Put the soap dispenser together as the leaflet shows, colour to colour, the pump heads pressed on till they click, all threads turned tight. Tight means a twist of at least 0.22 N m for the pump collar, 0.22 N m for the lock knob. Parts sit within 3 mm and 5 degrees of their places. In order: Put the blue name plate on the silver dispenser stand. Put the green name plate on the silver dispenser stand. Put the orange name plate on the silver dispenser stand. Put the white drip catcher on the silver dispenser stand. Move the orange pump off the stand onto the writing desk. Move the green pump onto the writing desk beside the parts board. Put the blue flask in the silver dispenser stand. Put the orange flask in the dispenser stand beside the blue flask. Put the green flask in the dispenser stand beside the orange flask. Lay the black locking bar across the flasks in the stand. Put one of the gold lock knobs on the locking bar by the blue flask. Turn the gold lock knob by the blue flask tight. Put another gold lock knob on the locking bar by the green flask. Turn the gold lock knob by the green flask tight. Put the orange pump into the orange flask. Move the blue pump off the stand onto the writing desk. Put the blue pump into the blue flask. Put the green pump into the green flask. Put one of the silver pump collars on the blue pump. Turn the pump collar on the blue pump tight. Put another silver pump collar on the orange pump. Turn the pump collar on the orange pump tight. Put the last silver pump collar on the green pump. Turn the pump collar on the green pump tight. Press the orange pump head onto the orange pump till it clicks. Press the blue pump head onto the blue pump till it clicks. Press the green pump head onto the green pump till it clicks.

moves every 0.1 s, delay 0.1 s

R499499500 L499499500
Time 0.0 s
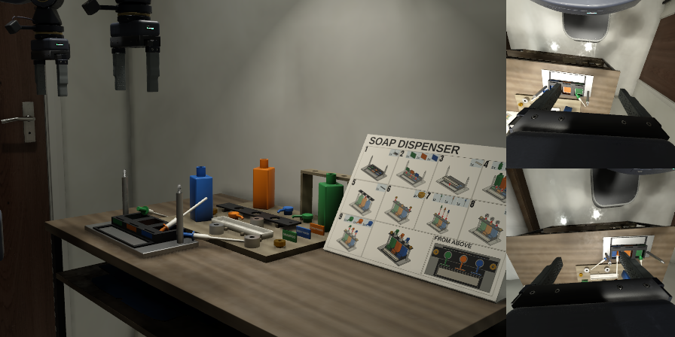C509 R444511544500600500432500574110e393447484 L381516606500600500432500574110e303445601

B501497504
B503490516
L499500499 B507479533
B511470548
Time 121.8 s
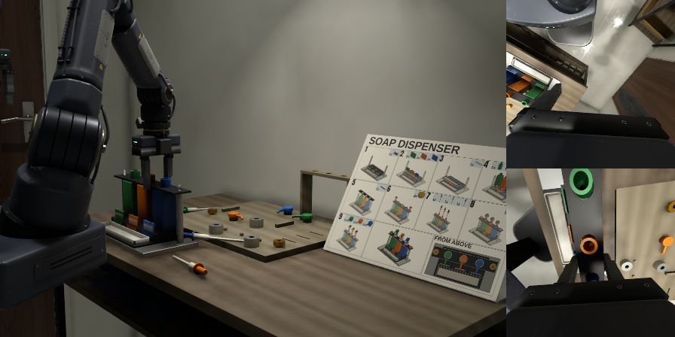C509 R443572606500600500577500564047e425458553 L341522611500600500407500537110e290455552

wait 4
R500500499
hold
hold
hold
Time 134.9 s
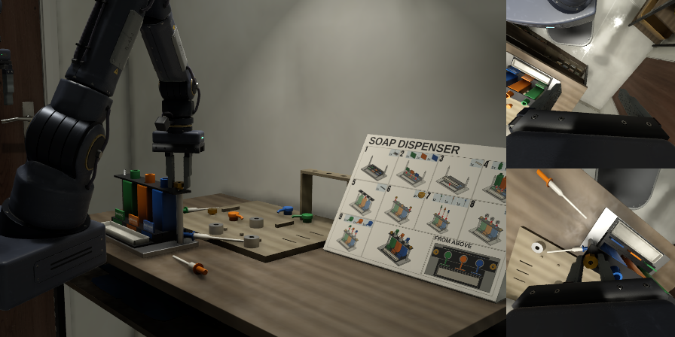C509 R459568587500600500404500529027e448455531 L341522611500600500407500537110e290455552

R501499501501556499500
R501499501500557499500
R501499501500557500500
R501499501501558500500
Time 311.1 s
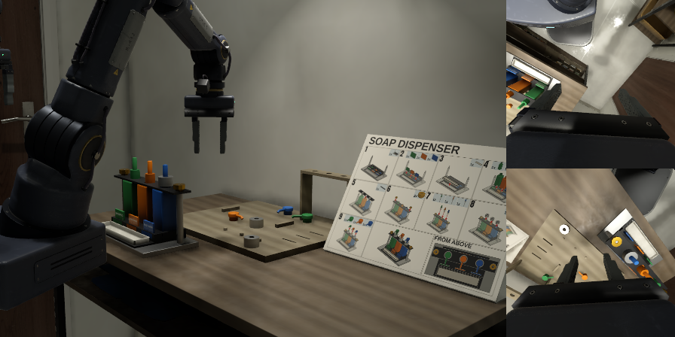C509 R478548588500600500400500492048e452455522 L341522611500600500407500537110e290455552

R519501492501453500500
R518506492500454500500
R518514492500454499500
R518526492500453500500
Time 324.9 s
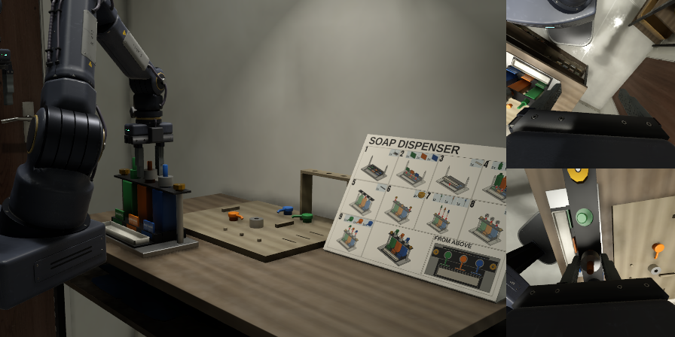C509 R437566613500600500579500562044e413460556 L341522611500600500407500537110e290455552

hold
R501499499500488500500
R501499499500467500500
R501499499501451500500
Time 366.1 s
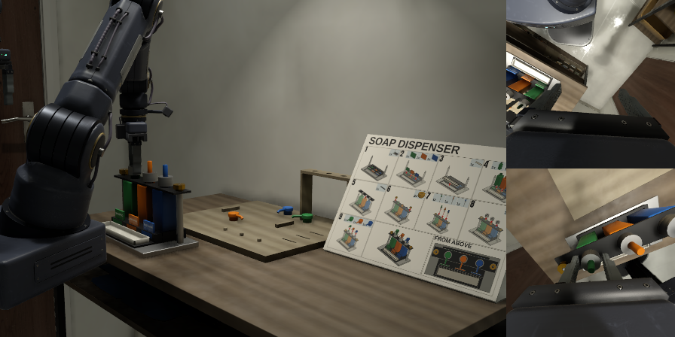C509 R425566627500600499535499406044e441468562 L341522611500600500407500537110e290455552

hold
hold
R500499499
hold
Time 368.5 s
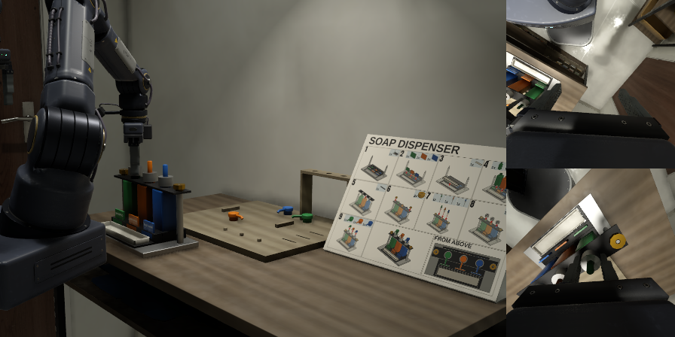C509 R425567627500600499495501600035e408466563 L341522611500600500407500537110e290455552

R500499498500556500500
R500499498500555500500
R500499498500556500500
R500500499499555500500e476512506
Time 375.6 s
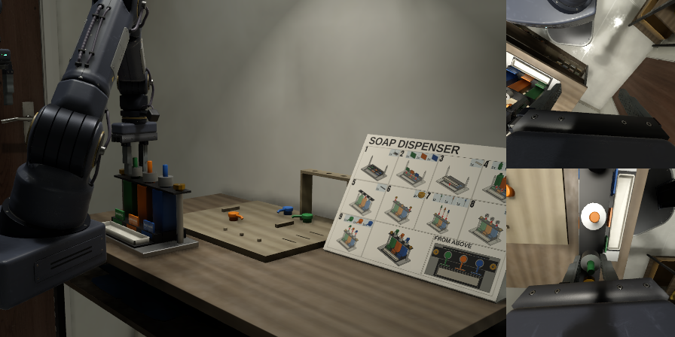C509 R425567627499600499425499433035e433465562 L341522611500600500407500537110e290455552

R500500498500555499500
R500500499500555500500e478499502
R501499499499556500500
R501499499499556500500
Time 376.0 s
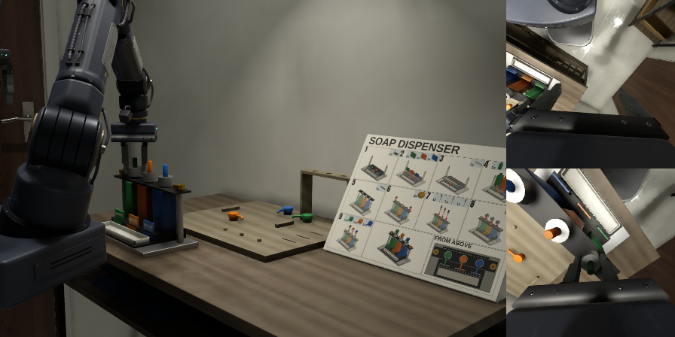C509 R425567627499600500400499505035e425464562 L341522611500600500407500537110e290455552

R500500498499557499500
R500499498500555499500
R501499498500555499500
R501500499499555500500
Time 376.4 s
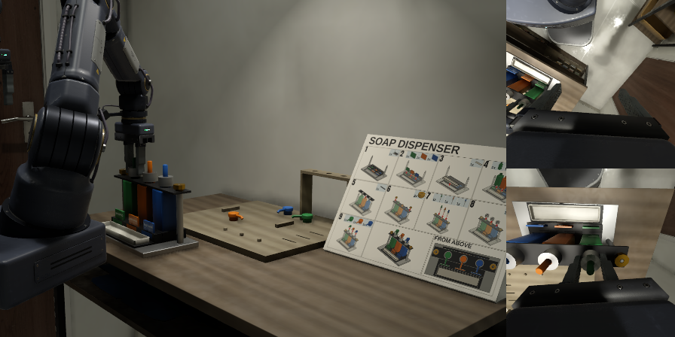C509 R425567627499600500434500575035e416464563 L341522611500600500407500537110e290455552

R501500499499556500500
R500500498499555499500
R500499498499555499500e474507503
R500499498499555499500
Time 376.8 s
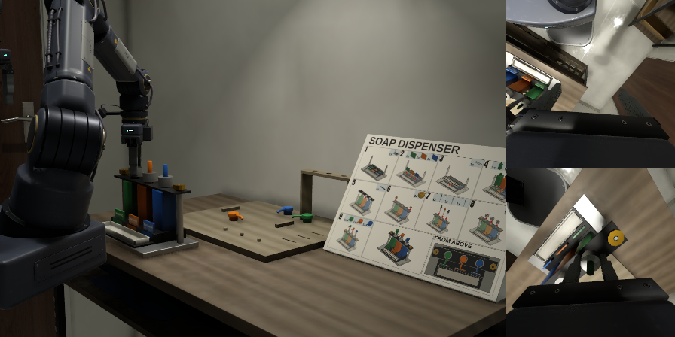C509 R425567627500600500508500600035e408466564 L341522611500600500407500537110e290455552

R500500498499555500500
R500500498499555500500
R500500498500555500500
R500500499500556500500
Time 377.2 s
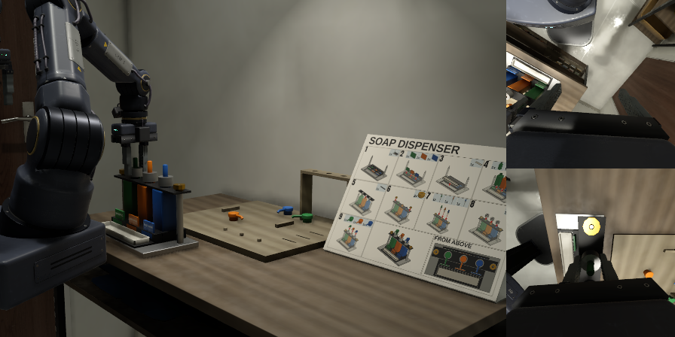C509 R425567627500600500576500565035e398469565 L341522611500600500407500537110e290455552

R500499499499556500500
R500499499499556500500e478515506
R500499498500543500500
R500499498500523500500
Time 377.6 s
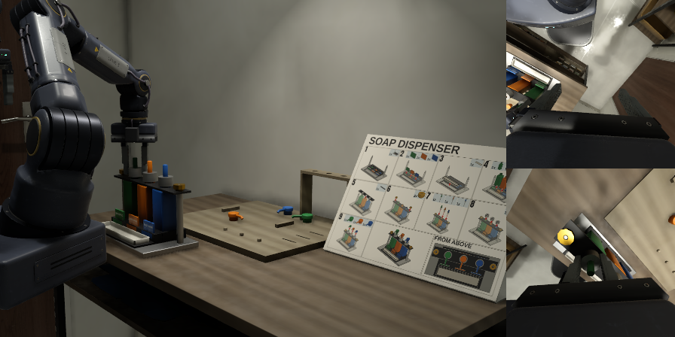C509 R425567627500600499600500493035e390474567 L341522611500600500407500537110e290455552

hold
R501499499
R501499499500500500500
R501499499500500500510
R500499499500500500509
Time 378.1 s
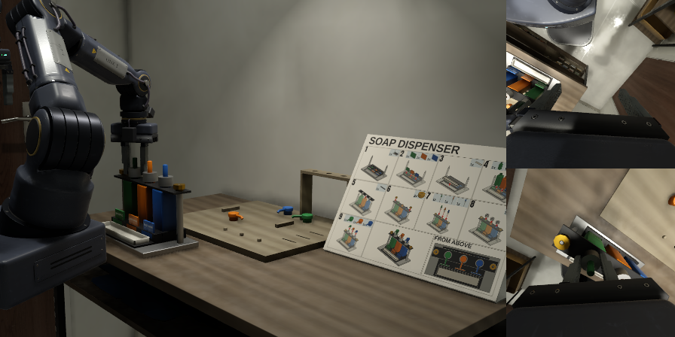C509 R425567627500600499598500482035e387476567 L341522611500600500407500537110e290455552

hold
hold
R501500498500488500500
R501500498500467500500
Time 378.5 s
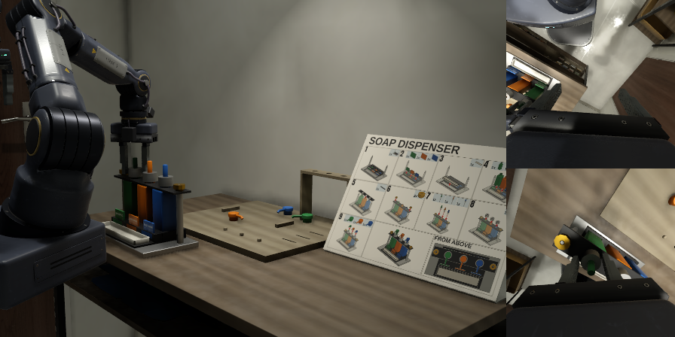C509 R425567627500600499598500483044e387476567 L341522611500600500407500537110e290455552

R501499499501451500500
R501499499501444501500
R500499499500444501500
R501500499500443500500e520491497
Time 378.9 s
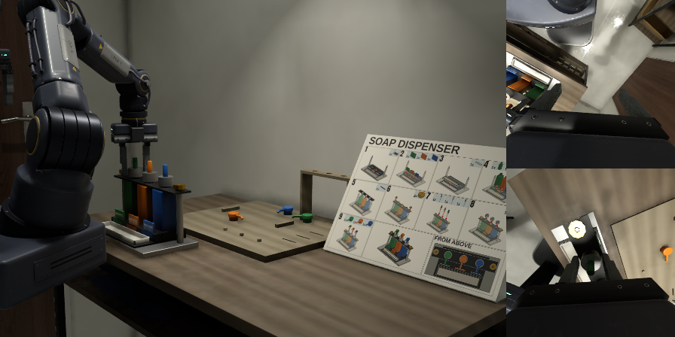C509 R425567627499600500587501548044e394471566 L341522611500600500407500537110e290455552

R500499499500443500500
R500499498500443500500
R500499499500445501500
R501500499500444501500
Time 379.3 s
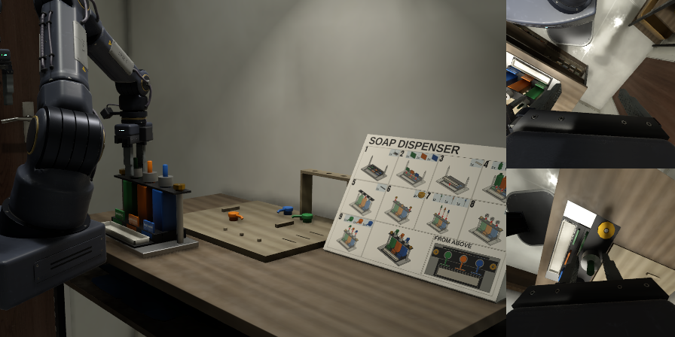C509 R425567627500600499526501597044e403467565 L341522611500600500407500537110e290455552

R501499499501444501500
R500499499501444500500
R500499498500443500500
R500500499500445500500e518499499
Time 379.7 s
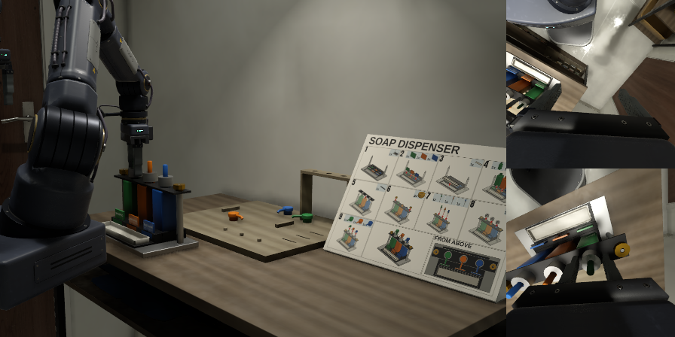C509 R425567627500600500449500586044e413465563 L341522611500600500407500537110e290455552

R501499499500443501500
R500499499500444501500
R501499499500443500500
R500499499501444500500
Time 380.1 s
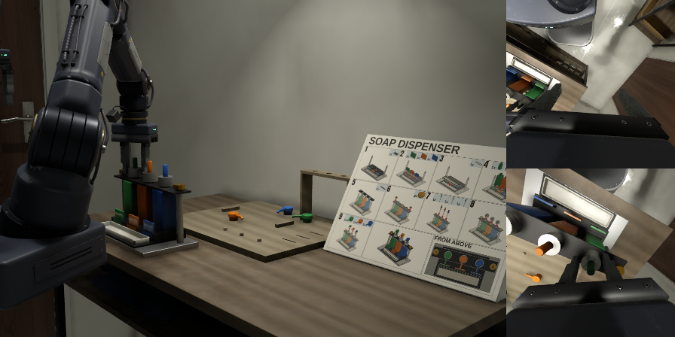C509 R425567627499600499403500522044e421464563 L341522611500600500407500537110e290455552

R500500499500445501500
R500499498500445501500
R500499499500444500500
R500499499501444500500e514502500
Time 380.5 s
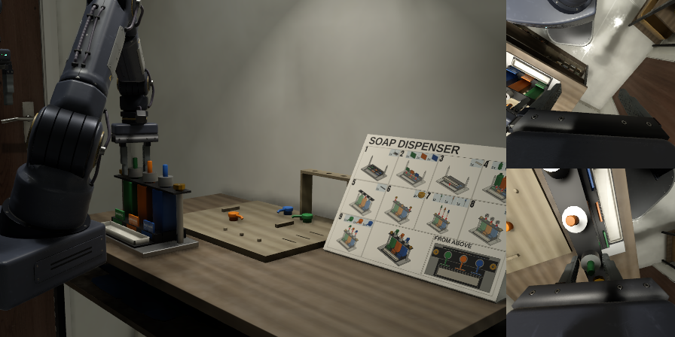C509 R425567627499600499416499446044e430465562 L341522611500600500407500537110e290455552

R500500499501456500500
R500500499500477500500
hold
R500499499
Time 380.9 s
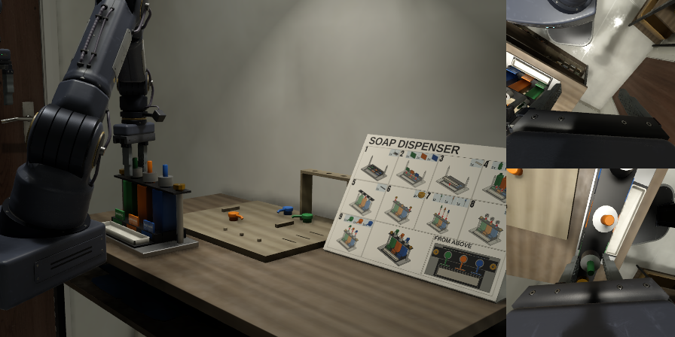C509 R425567627500600499452499412044e434466562 L341522611500600500407500537110e290455552

R500499498500500500481
hold
hold
hold
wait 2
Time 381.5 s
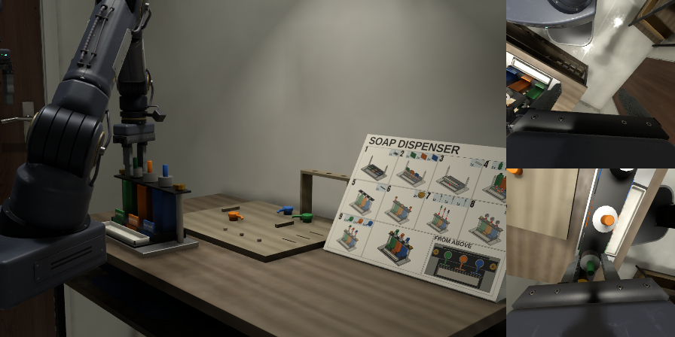C509 R425567627500600499452499412035e434466562 L341522611500600500407500537110e290455552

R500499499500512500500
R500499499500532500500
R500500499500548500500
R500500499500553500500
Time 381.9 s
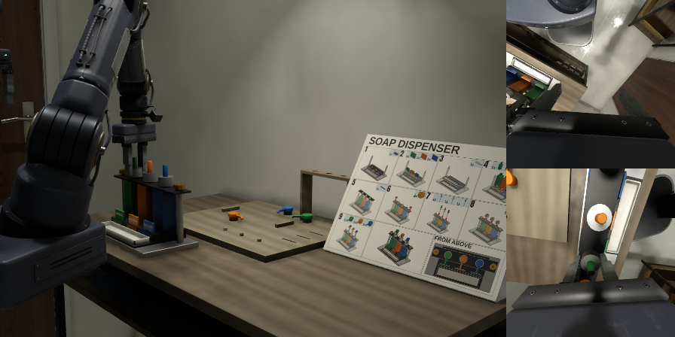C509 R425567627500600499436499423035e432465562 L341522611500600500407500537110e290455552

R500500499500553499500
R500500499500554499500
R501500499500554499500
R501500499500555499500
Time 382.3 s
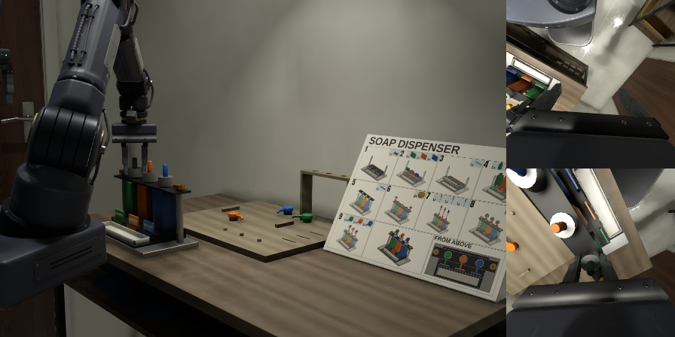C509 R425567627499600500401499488035e426464562 L341522611500600500407500537110e290455552

R501500499499553499500
R501500498499554499500e476502503
R501500498499554499500
R501500498499555499500
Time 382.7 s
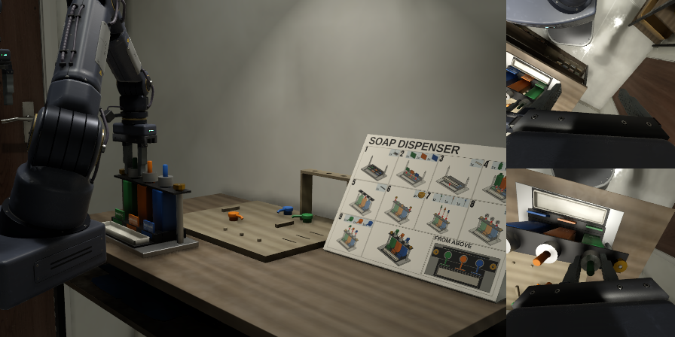C509 R425568627499600500420499560035e418464563 L341522611500600500407500537110e290455552

R501500498499554499500
R501500498499554499500
R501500498499554499500
R501500498499554499500
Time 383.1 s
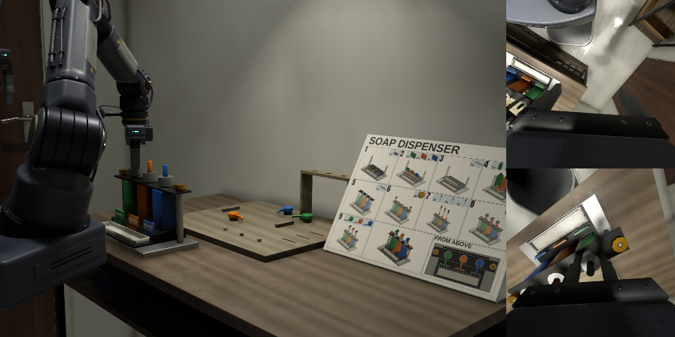C509 R425568627499600500485499599035e409466564 L341522611500600500407500537110e290455552

R500500498499554499500
R500500498498553500500e475511505
R500500498499547500500
R500500498499534500500
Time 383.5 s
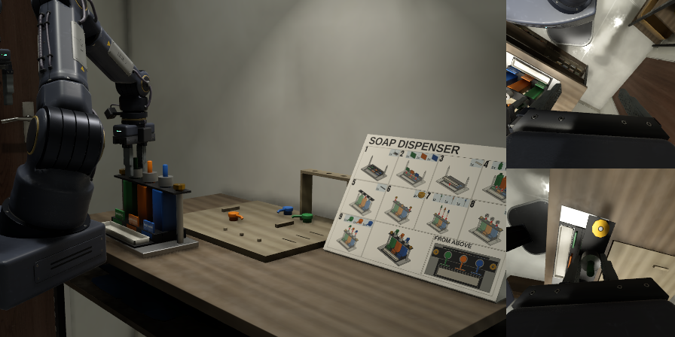C509 R425568627500600500557500582035e400468565 L341522611500600500407500537110e290455552

R500499498499524500500
R501499498499520500500
R500499498499515500500
R500499498499508501500
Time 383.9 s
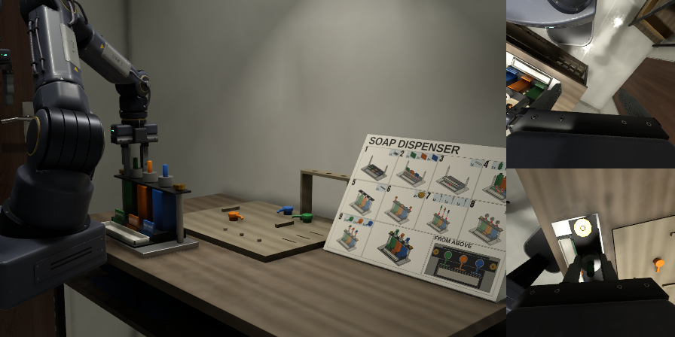C509 R425568627500600500585500552035e395471566 L341522611500600500407500537110e290455552

hold
hold
hold
hold
R500499499500503500500
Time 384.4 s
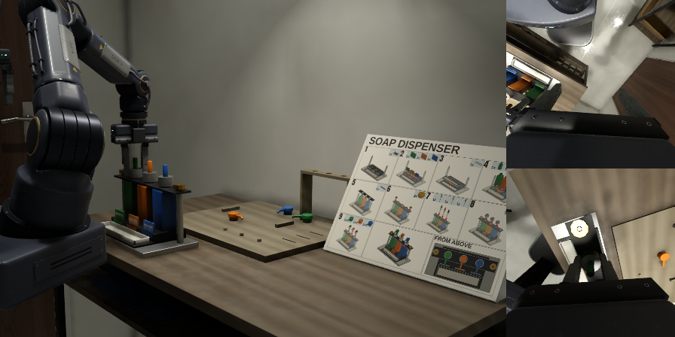C509 R425568627500600500589500546034e394471566 L341522611500600500407500537110e290455552

R500499499500506500500
hold
hold
hold
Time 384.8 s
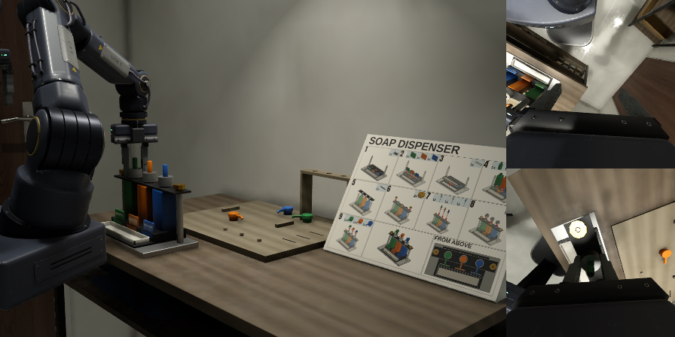C509 R425568627500600500591500542034e394472566 L341522611500600500407500537110e290455552

hold
hold
R501499498500504500500
R501499498500507500500
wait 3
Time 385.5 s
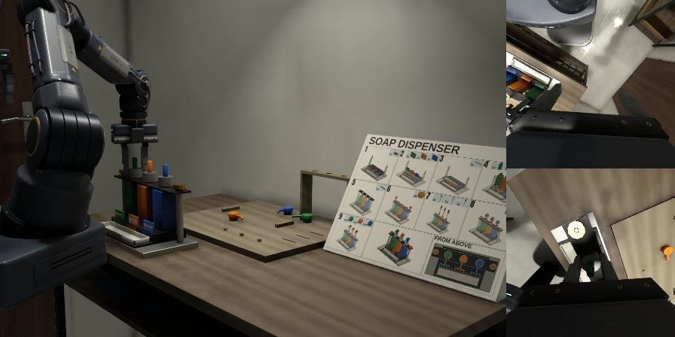C509 R425568627500600500593500538034e393472566 L341522611500600500407500537110e290455552

R500499498500502500500
hold
hold
R501499498500502500510
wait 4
R500500499
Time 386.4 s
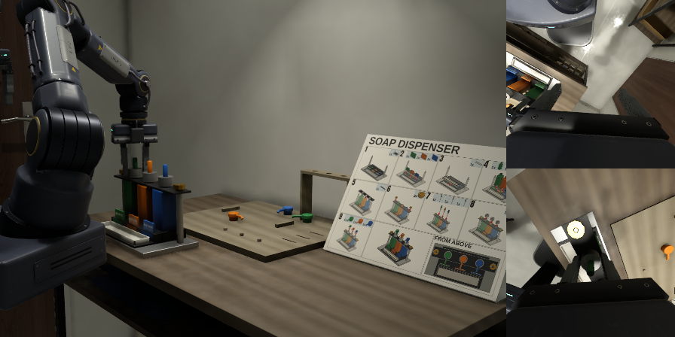C509 R425568627500600500593500537044e393472566 L341522611500600500407500537110e290455552

hold
hold
R500499499
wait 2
R500496499
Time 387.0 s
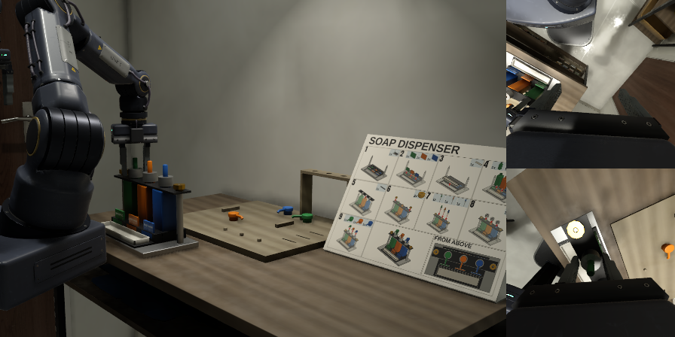C509 R425568627500600500593500536044e393472566 L341522611500600500407500537110e290455552

R501491499
R501481499
R501472499500499500500
R504465500500495500500
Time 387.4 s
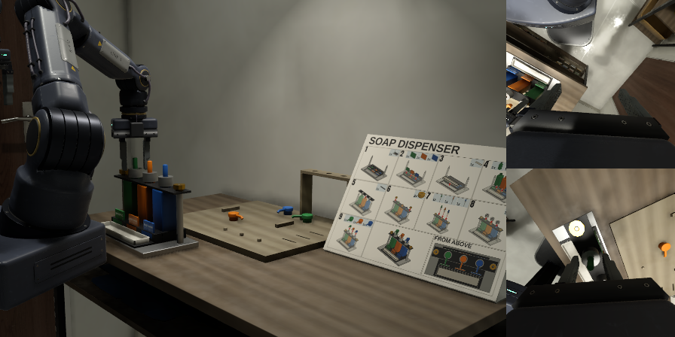C509 R425563627500600500593500536044e393471565 L341522611500600500407500537110e290455552

R508465500500489500495
R514470502500479500500
R520479502500470501500
R526489503500462501500
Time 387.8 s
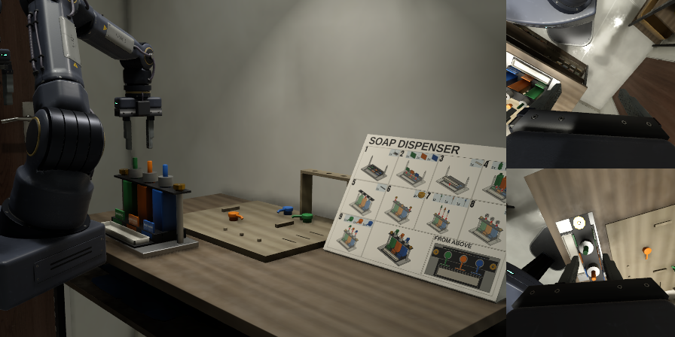C509 R429550628500600499583500555044e397466561 L341522611500600500407500537110e290455552

R529496504500457500500
R530499505500454500500e528500507
R530499505501454500500
R530500504501453500500
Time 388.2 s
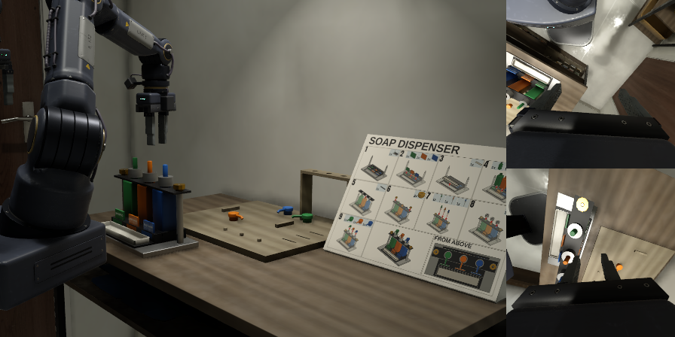C509 R441548630500600499537501593039e410464562 L341522611500600500407500537110e290455552

R530500504500454500500
R530499504500454500500
R529499505500454501500
R530499505501453501500
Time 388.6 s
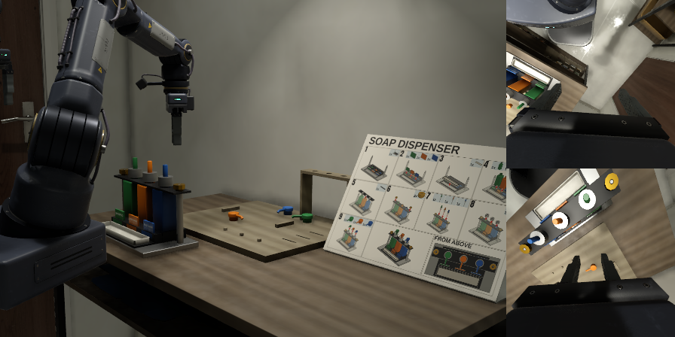C509 R453548632500600499472501596039e422465564 L341522611500600500407500537110e290455552

R530500504501454500500
R530500504501453500500
R529500505500454500500e522511507
R529504505500455500500e521513508
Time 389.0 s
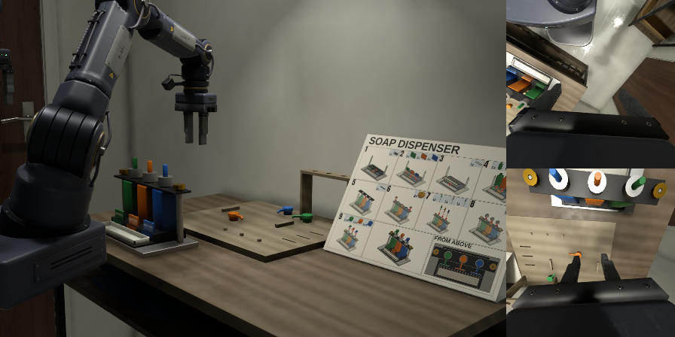C509 R465548635499600500419500559039e434468565 L341522611500600500407500537110e290455552

R529510504500455500500
R527521503501458500500
R525533503501461500500
R522545503501465500500
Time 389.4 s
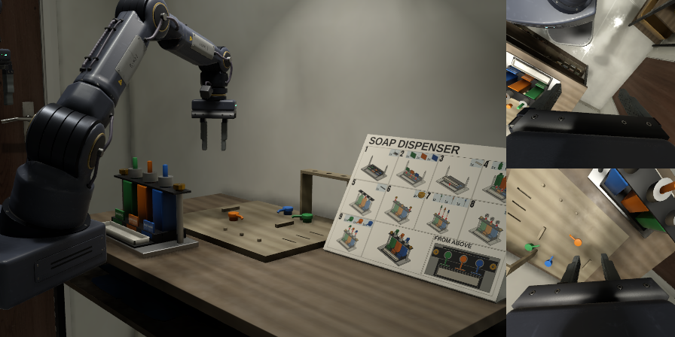C509 R477554637499600500400499502039e443474568 L341522611500600500407500537110e290455552

R520554503500467500500
R518556503500471500500
R517556502501473499500
R513548502501479499500
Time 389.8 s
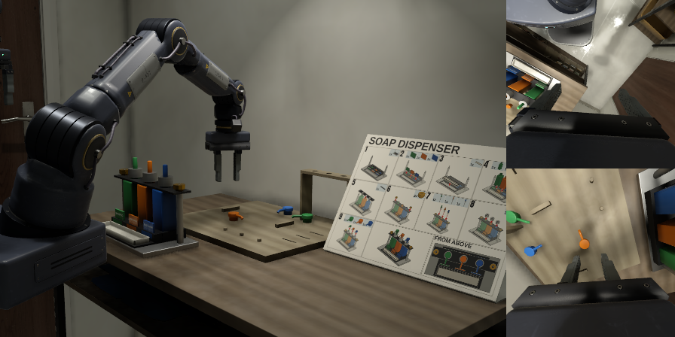C509 R485577638499600499409499458039e452485574 L341522611500600500407500537110e290455552

R509537501501485500500
R504524500501492500500
R502514499
R500506499
